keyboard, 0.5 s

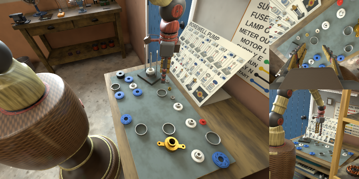R 109 402 476, 0 100 1, -25 1 -97, 66. Base. Camera 555, -5 72 69, 100 8 0

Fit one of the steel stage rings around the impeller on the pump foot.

> d1 f75 s1
